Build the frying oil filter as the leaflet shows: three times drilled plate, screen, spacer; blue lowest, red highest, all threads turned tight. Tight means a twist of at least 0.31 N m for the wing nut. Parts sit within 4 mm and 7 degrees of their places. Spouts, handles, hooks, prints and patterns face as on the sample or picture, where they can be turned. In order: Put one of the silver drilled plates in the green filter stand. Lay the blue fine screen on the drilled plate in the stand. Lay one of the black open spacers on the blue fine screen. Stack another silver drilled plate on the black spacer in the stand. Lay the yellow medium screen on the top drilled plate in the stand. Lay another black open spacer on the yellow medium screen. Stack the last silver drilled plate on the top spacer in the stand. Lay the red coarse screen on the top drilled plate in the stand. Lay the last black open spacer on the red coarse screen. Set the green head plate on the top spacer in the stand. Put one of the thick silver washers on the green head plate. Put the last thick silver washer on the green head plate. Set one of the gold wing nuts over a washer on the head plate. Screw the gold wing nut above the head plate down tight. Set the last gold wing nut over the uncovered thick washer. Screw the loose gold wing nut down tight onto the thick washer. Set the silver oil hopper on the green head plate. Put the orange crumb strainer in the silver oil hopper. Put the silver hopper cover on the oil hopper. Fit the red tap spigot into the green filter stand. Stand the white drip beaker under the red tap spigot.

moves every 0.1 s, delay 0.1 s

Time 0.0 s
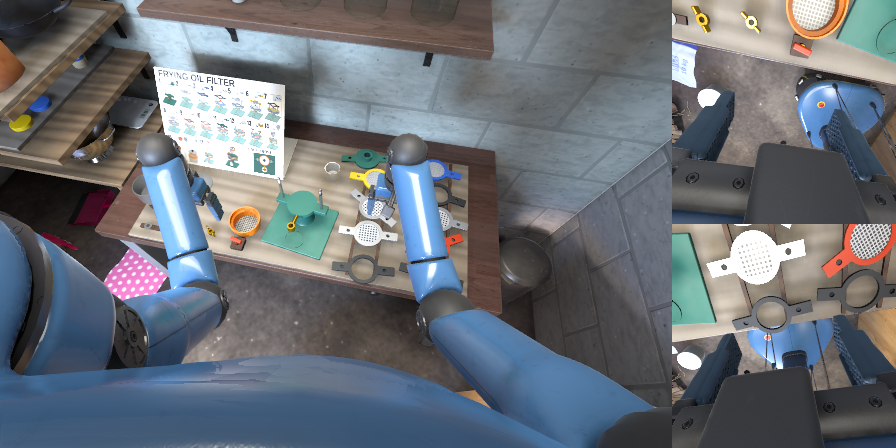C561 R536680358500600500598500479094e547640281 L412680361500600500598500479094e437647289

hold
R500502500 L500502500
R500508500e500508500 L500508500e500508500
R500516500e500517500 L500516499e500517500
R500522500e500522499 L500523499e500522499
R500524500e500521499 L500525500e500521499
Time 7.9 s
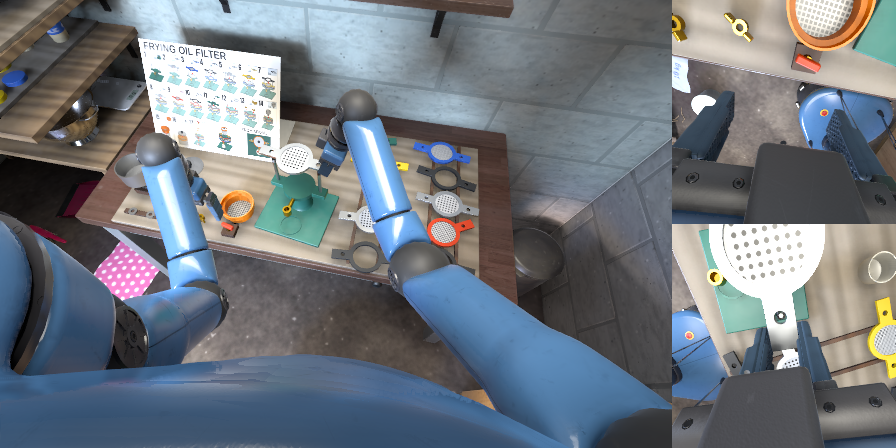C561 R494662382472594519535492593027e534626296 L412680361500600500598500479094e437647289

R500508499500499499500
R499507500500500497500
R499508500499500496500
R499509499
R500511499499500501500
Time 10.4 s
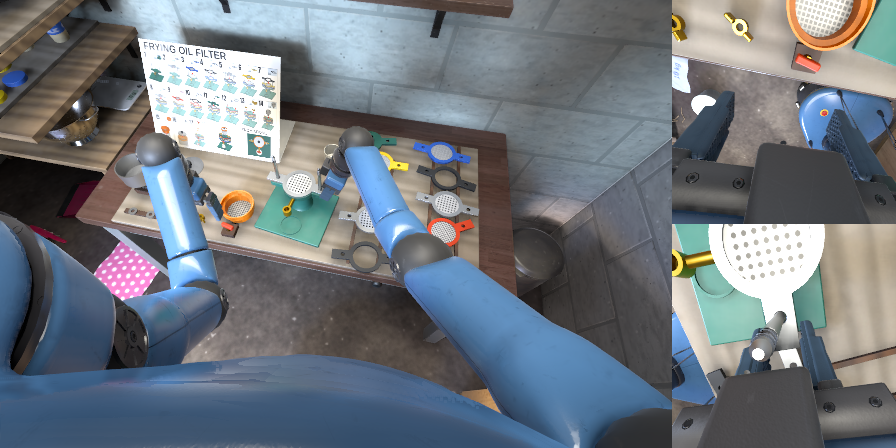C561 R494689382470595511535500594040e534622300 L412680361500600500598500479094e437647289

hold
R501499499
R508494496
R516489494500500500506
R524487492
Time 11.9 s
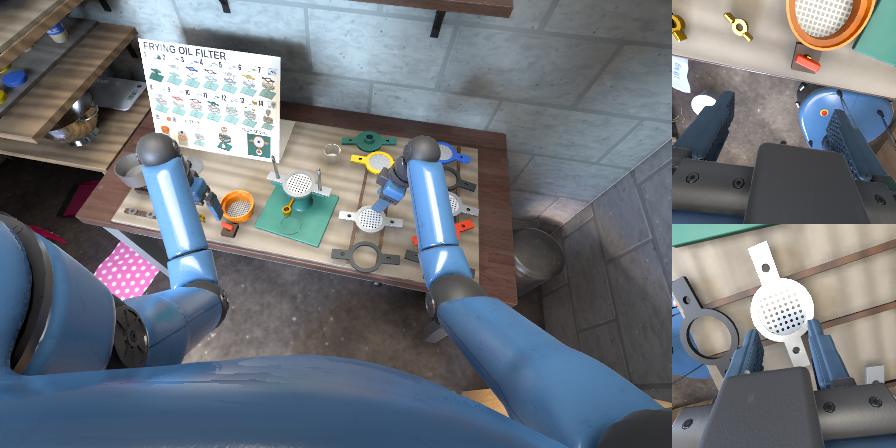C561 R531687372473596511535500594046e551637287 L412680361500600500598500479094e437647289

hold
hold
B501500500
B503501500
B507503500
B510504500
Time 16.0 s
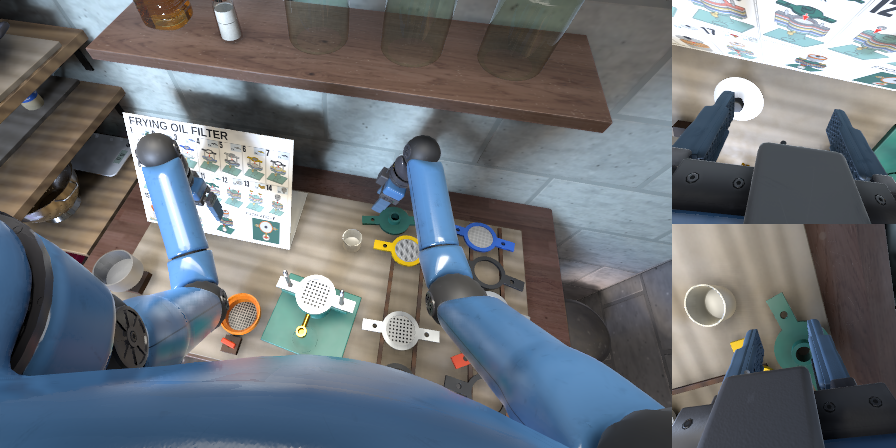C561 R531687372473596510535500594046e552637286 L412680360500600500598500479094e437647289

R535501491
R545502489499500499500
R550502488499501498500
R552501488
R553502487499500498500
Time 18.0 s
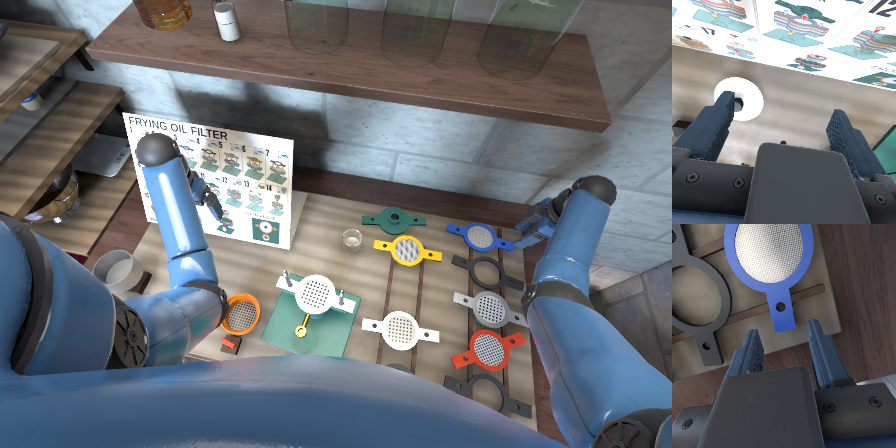C561 R627699348483598506537501593046e589631281 L412680361500600500598500479094e436647289

hold
hold
R499510499
R498519498
R499521499
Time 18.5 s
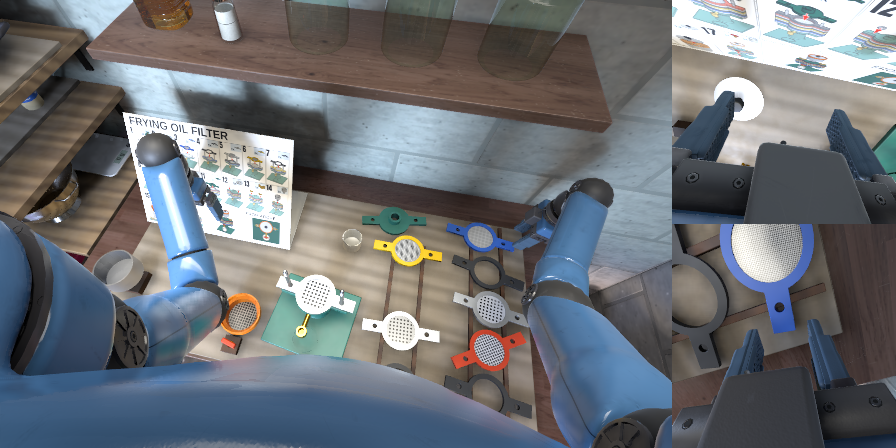C561 R627702348484599506537500593046e589631281 L412680361500600500598500479094e437647289

R500519500
R500514500
R499510499501499500460
R500505499501499500460
R500502500500500500460
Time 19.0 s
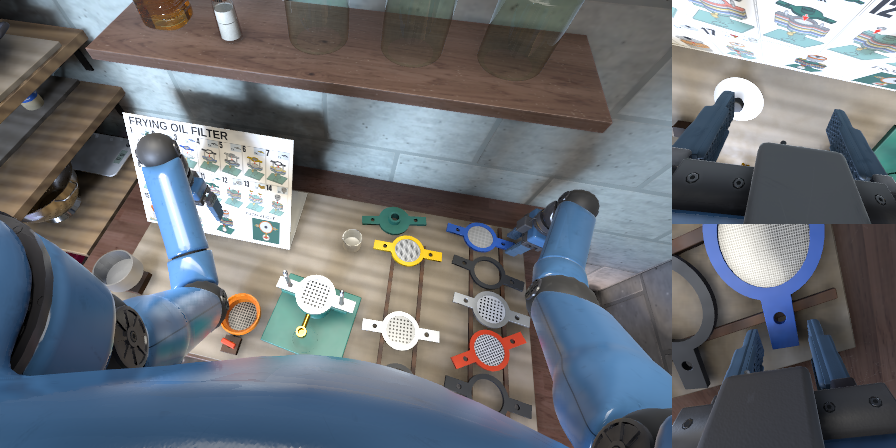C561 R627711348484598507537500593046e590630283 L412680361500600500598500479094e437647289

R500500500
R500500500
R500500500500500500468
hold
hold
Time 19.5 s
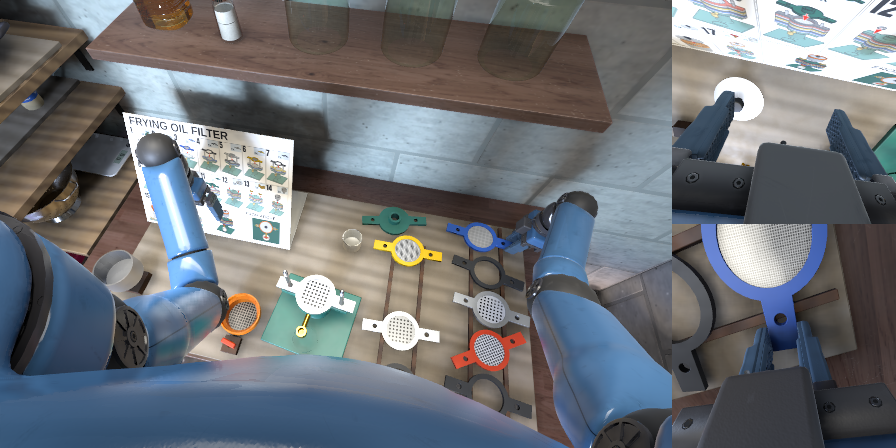C561 R627711348484598507537500593027e591629283 L412680361500600500598500479094e437647289

R500499499
R500495499
R500491500
R500493500
hold
hold
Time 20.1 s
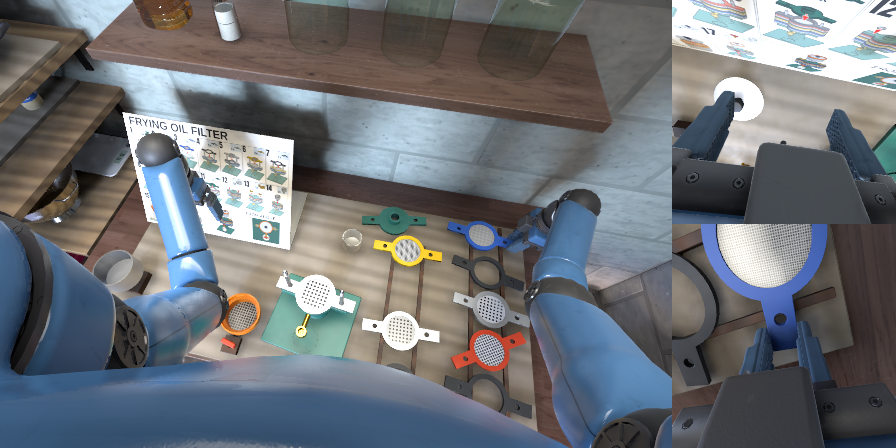C561 R627709348484598507537500593027e590631282 L412680361500600500598500479094e437647289

hold
R500498500 L500498500
R500492500e500492500 L500492500e500492500
R500484500e500483500 L500484500e500484500
R500477500e500480500 L500478499e500479500
R499474499e499481498 L500474499e500479501
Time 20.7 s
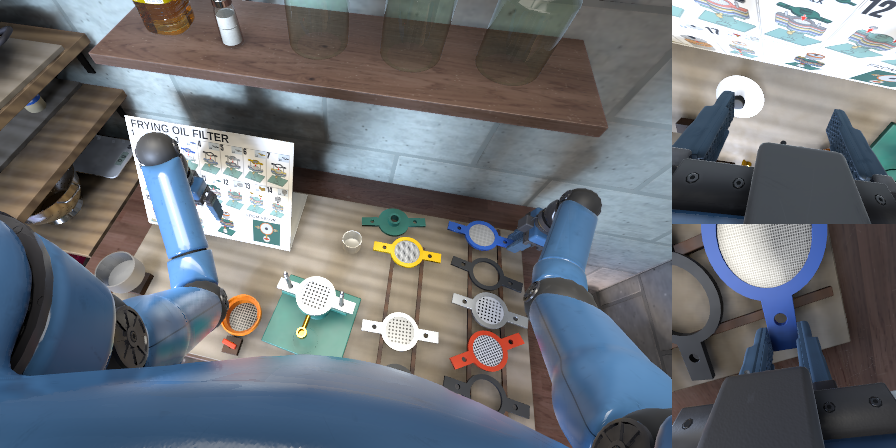C561 R627708348484598507537500593027e590629282 L412680361500600500598500479094e437646289

R500475499e499481499 L500475500e499479501
R500479500e500480500 L500479500e500480500
R500480500e500480500 L500481500e500480500
R500480500e500480500 L500481500e500480500
R500481500e500480500 L500481500e500480500
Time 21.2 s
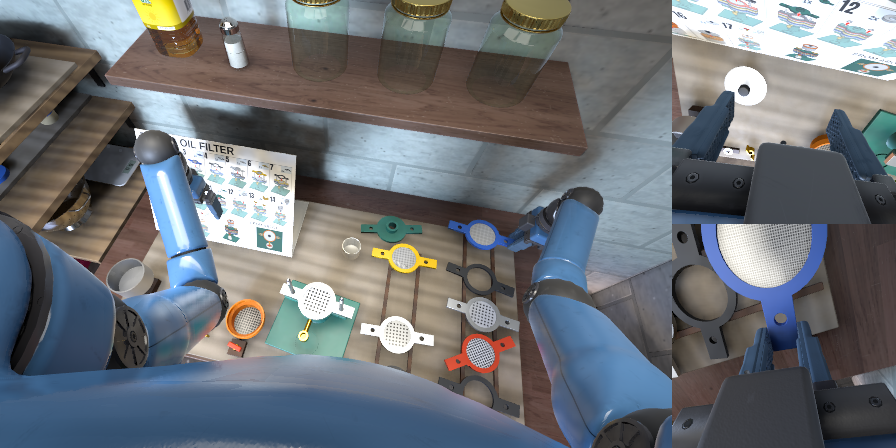C561 R627707348484598507537500593027e590630282 L412679361500600500598500479094e436646289

R500481500e500480501 L500481499e500480499
R500485500e501478501 L500485499e501481498
R500492499e501484502 L500492500e501487498
L500498500
R500500500
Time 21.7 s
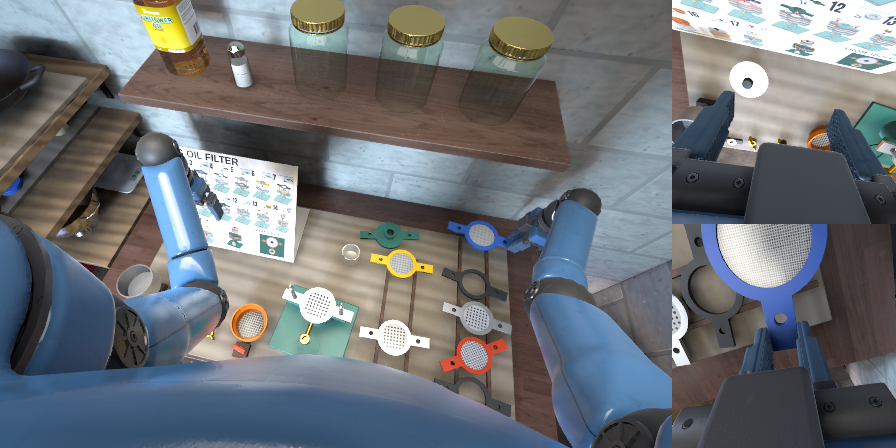C561 R627709348484598506537500593027e590631282 L412681361500600500598500479094e437647289

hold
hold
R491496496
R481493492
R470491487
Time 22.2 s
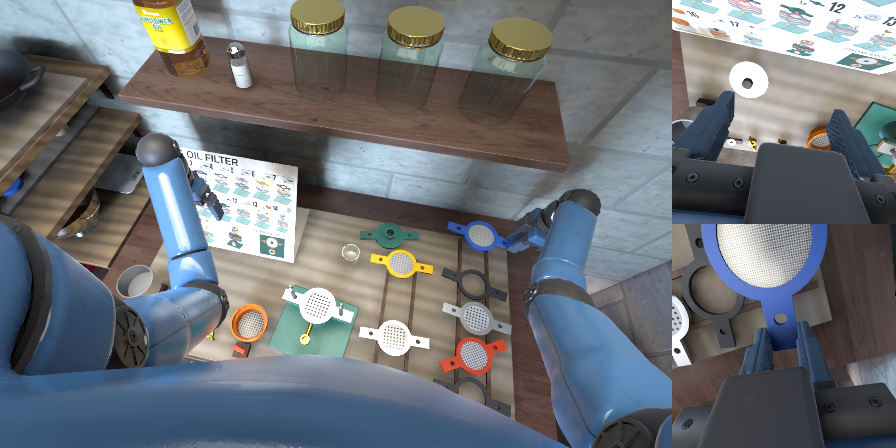C561 R624708347484598506537500593027e586635278 L412680361500600500598500479094e436647289

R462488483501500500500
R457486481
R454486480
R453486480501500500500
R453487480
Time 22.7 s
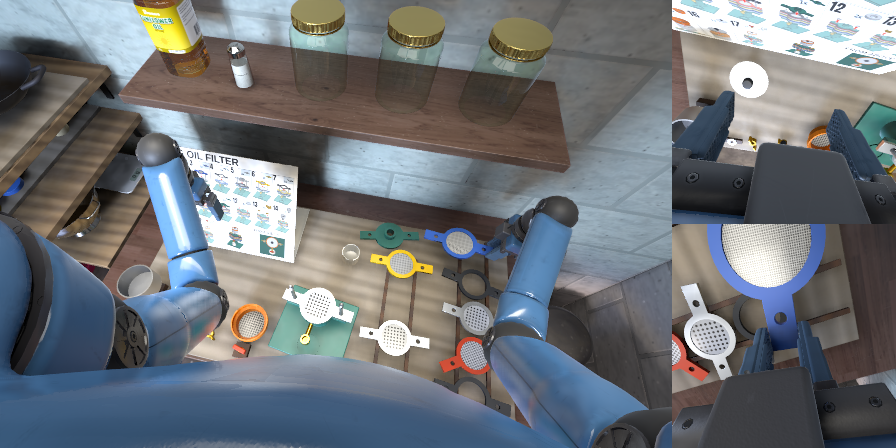C561 R602701338485599508537498593028e569648262 L412680361500600500598500479094e437647289

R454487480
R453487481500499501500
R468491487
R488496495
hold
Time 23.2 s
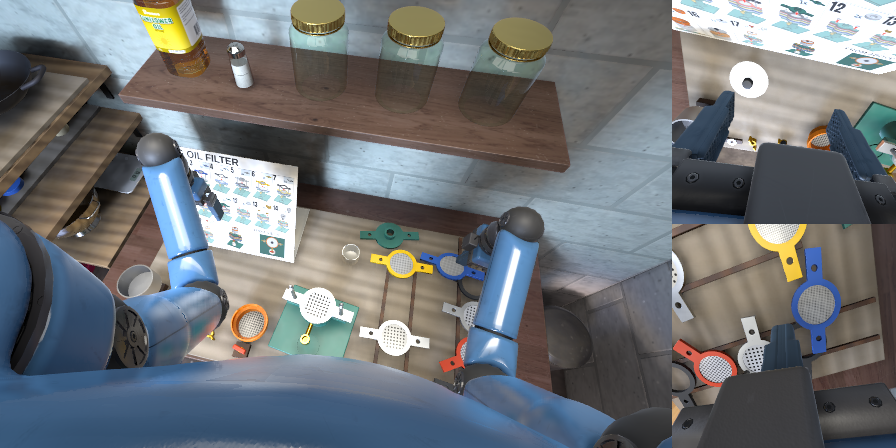C561 R581695329485598509536497593000e561652251 L412680361500600500598500479094e437647289

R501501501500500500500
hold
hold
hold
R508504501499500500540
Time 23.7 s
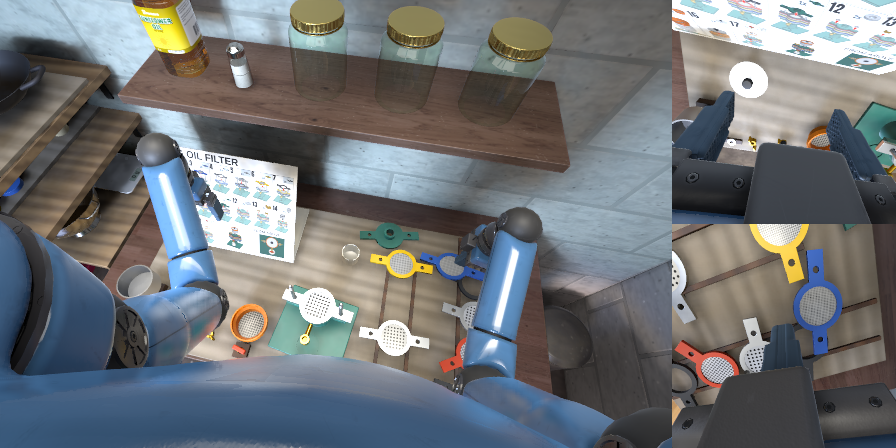C561 R581695329485598509536497593000e560652251 L412680361500600500598500479094e437647289

R518511503497501500540
R529518505496502499540
R537523507495502499540
R541527508494502499540
R541529507493502499534
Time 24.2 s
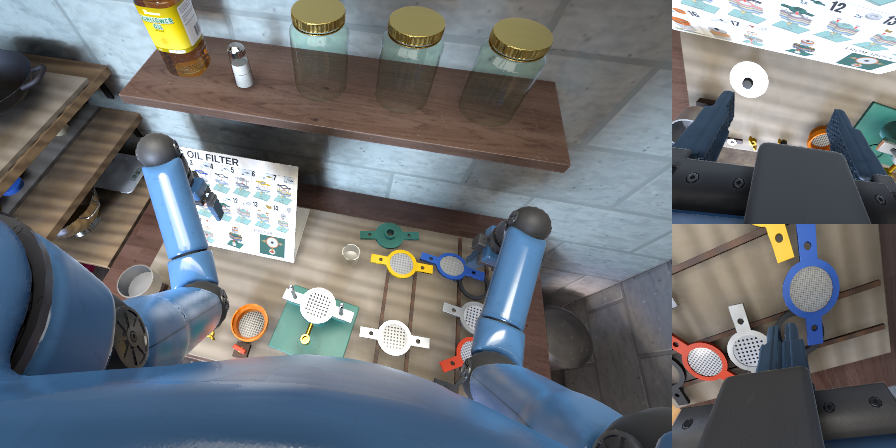C561 R595704332486599502539503592019e568648261 L412680361500600500598500479094e437647289

R535530505493502499500
R528530504494502499500
R517525502496502499500
R507518501498501499500
R501509500499500499500
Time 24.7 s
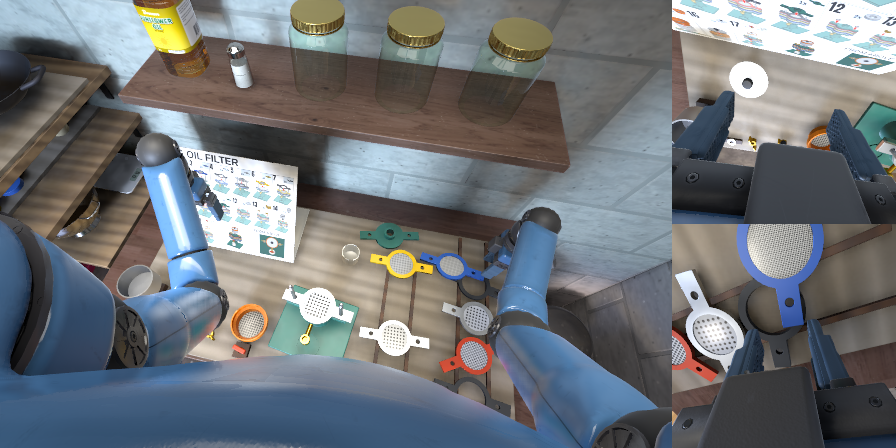C561 R610720333486599492542514590046e578641273 L412680361500600500598500479094e437647289

hold
hold
hold
R500510499
R500520499499501501500
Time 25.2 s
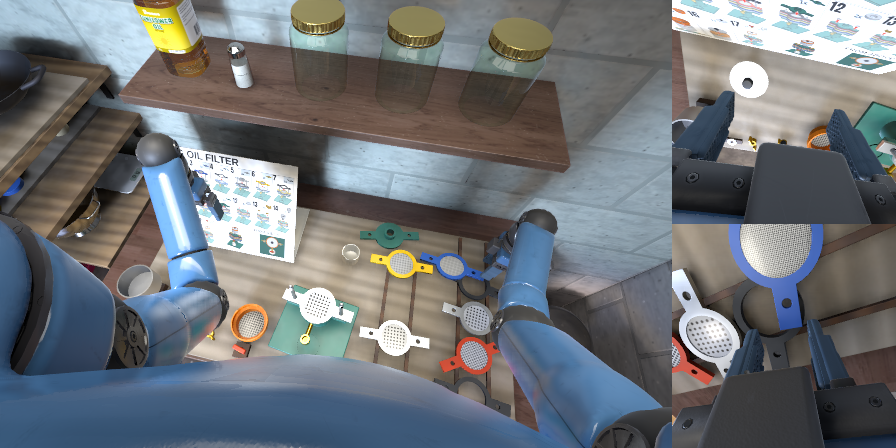C561 R610722334487599491542513590046e578640274 L412680361500600500598500479094e437647289

R500521500
R500518501500500500500
R500515500
R500510500500500500460
R500505500500500500460
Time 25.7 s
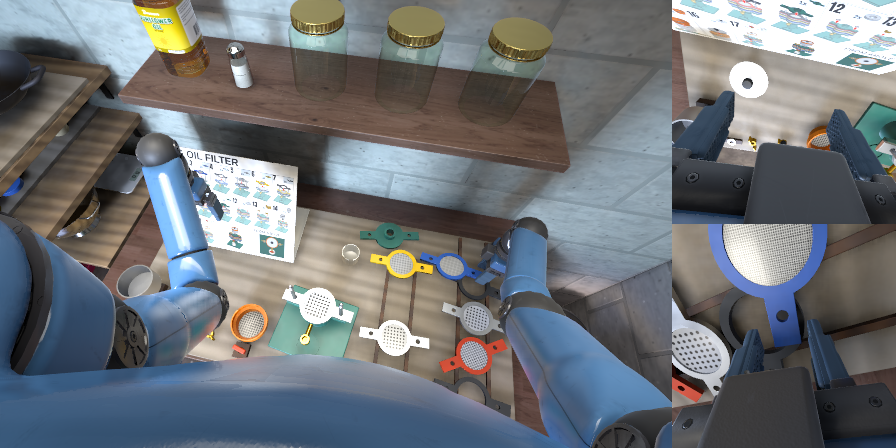C561 R610732333486598490542515589046e582636280 L412680361500600500598500479094e437647289

R500502499500500500460
R500500500501500500460
hold
hold
hold
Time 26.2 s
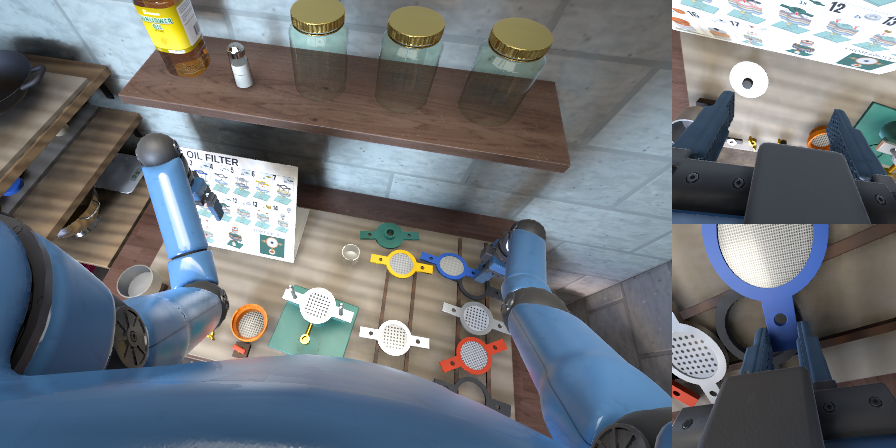C561 R610733334486599491542514590027e582636280 L412680361500600500598500479094e437647289

hold
R500499500
R500493500
R499485499
R493477497501499500500
R486471496502499500500
R475469492502499500500
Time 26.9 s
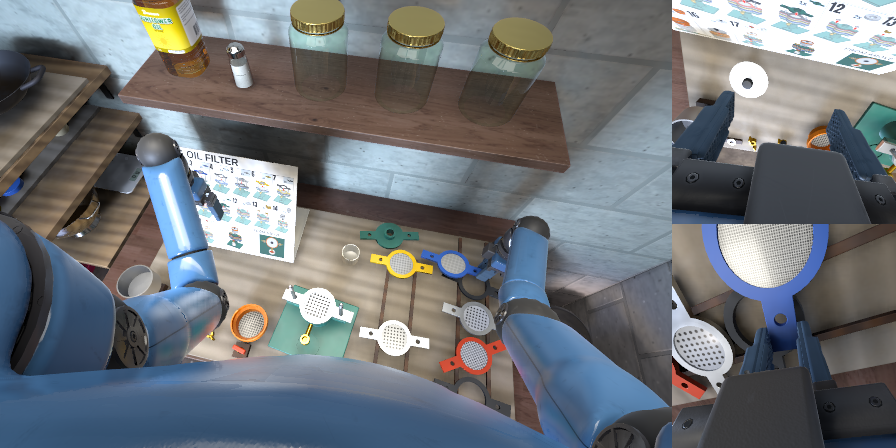C561 R608725333486599492542513590027e576642271 L412680361500600500598500479094e436647289

R465469488503499500500
R459471486503499501500
R458473486502499501500
R457474486502499501500
R457475486503500501500
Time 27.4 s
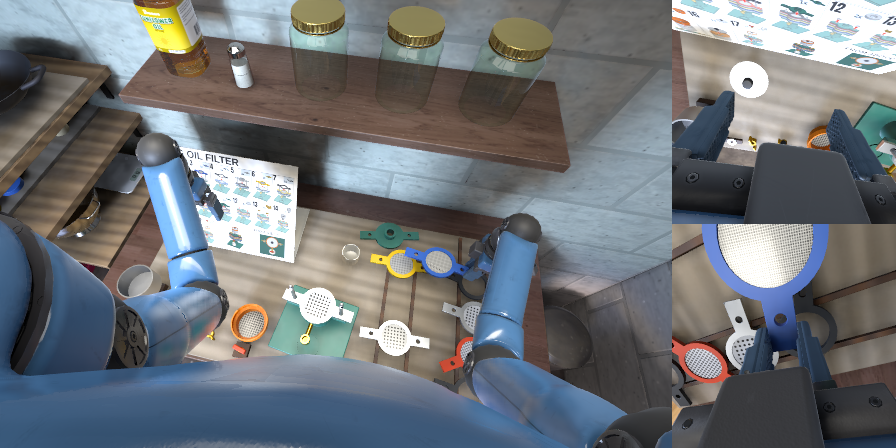C561 R588709327487599497540508591027e562651254 L412680361500600500598500479094e437647289

R457476486503500501500
R456476486502499501500
R455475486502499501500
R456476486503499501500
R456477486503499502500
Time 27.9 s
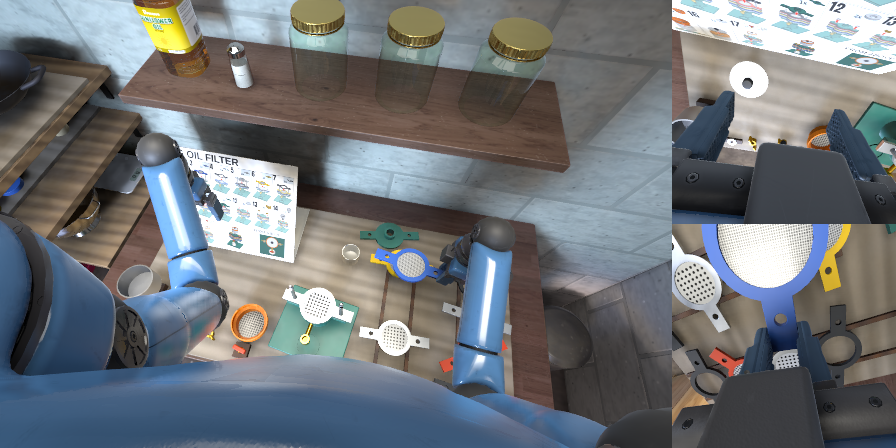C561 R564695320487599502539503592027e555653240 L412680361500600500598500479094e437647289

R456477485503499502500
R455479485502499501500
R454482485502499501500
R452487483503499501500
R452492482503499501500
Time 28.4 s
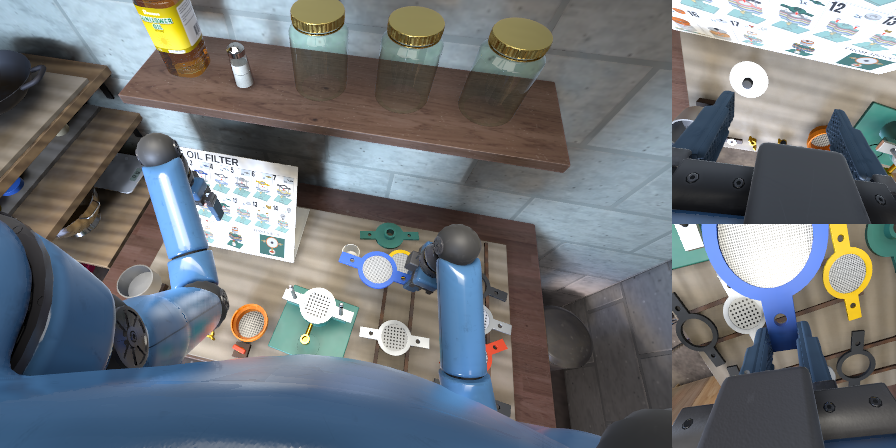C561 R540684312486599508538498593027e554654231 L412680361500600500598500479094e437647289

R452496481503499500500
R452500482503499500500
R456503483502499500500
R461504485502498501500
R471504489
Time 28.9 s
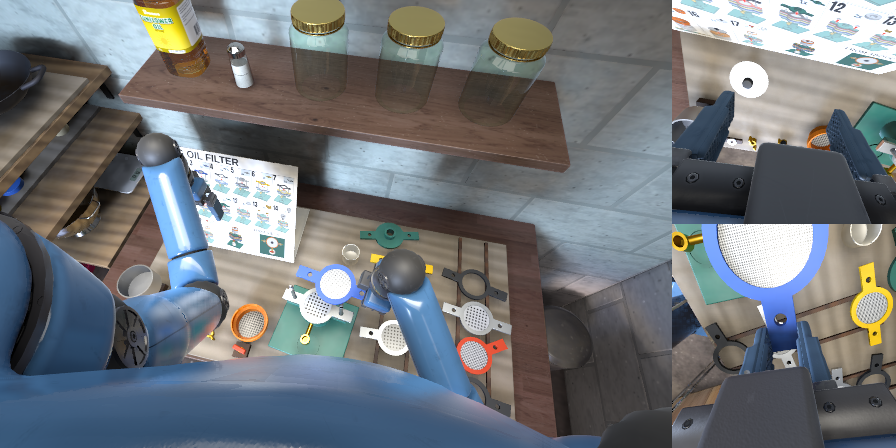C561 R515683302487598513536492593027e557653228 L412680361500600500598500479094e437647289

R480504493501500500500
R490502497
hold
R499500500
hold
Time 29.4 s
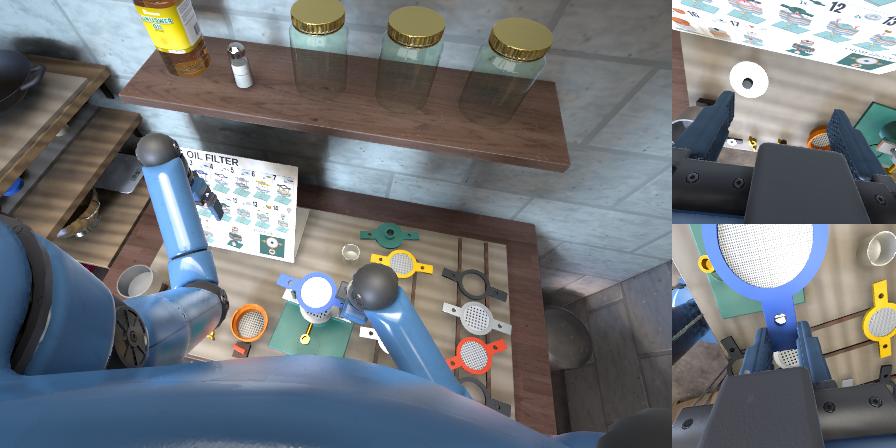C561 R507685300487598514535491593027e557653229 L412680361500600500598500479094e437647289

hold
R499505499
R499509499
R499509499
R499508499500499499500
R499508500499499497500
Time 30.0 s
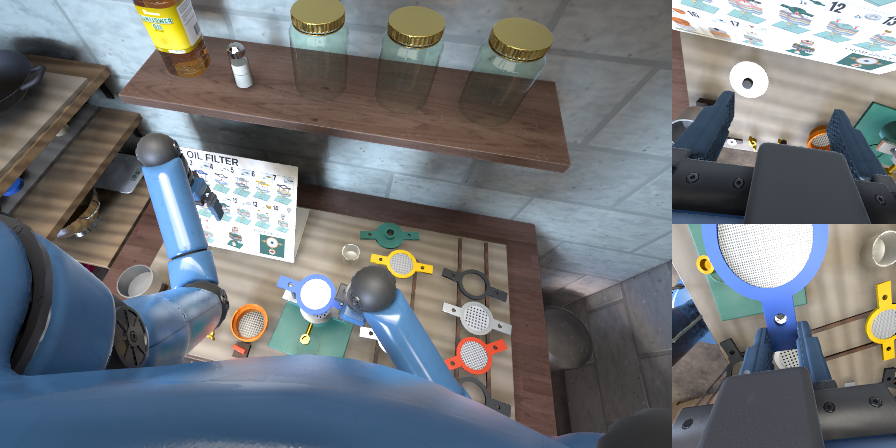C561 R507688299487598514535491593027e557653228 L412680361500600500598500479094e437647289

R499509500498500496500
R499510500
R500511499499500500500
R501511500497500505500
R501510500494500508500
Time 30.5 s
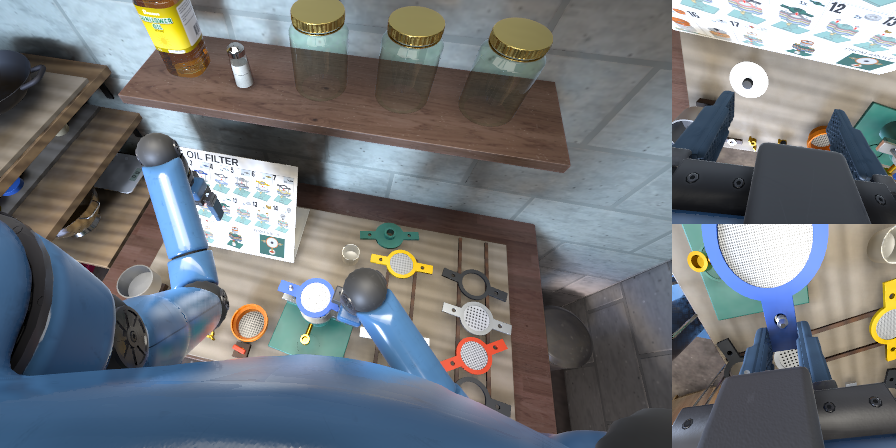C561 R507694299490599511535493594027e557653228 L412680361500600500598500479094e437647289

R501505500496500506500
hold
hold
hold
R500510500
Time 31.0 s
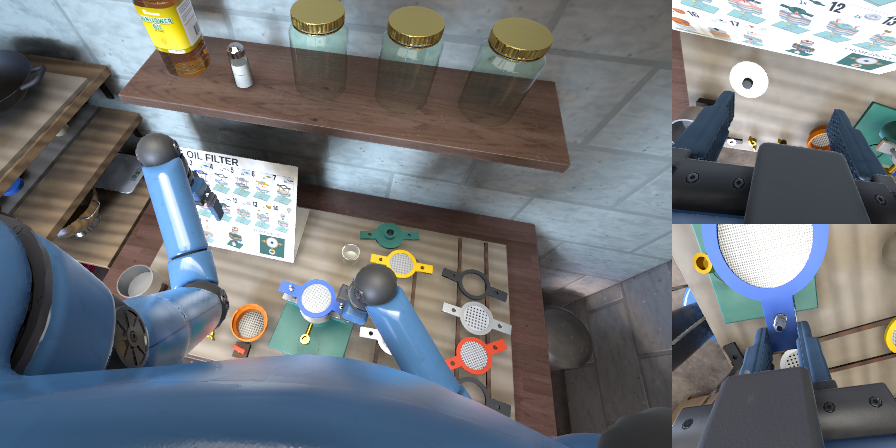C561 R507696299483598506535500594027e557653228 L412680361500600500598500479094e437647289

R500521500
R500527500
R500528500
R501522500
R501514499500501500513
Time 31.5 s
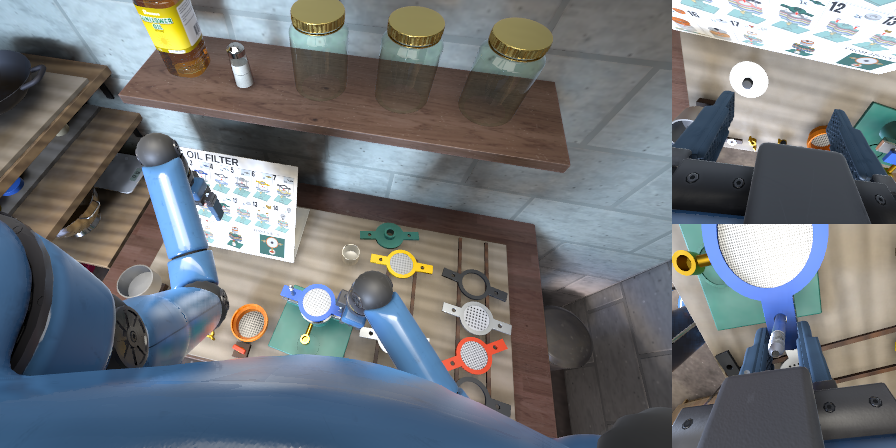C561 R507708300483598506535500594027e557653227 L412680361500600500598500479094e437647289

R500507499
R500503500500500500500
hold
hold
hold
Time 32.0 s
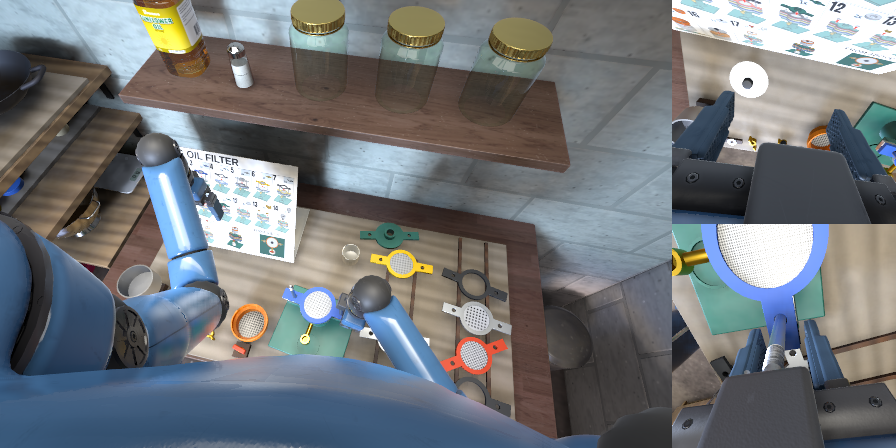C561 R507711300483598506535500594040e557653227 L412680361500600500598500479094e437647289

R501498499
R507494497
R516489495500500500506
R525486494500500499500
R532486495499501499500
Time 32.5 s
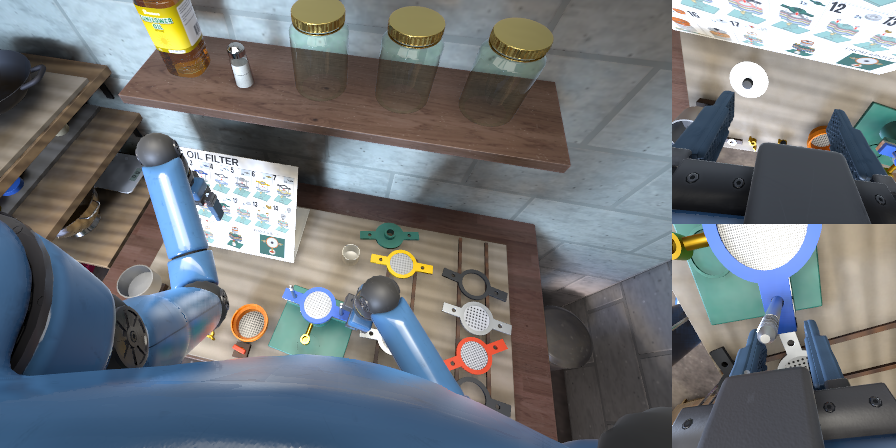C561 R514707298484598506535500594040e559653223 L412680361500600500598500479094e437647289

R542492500499501498500
R551498506499501497500
R554501510
R555504511499501498500
R555506512499502497500
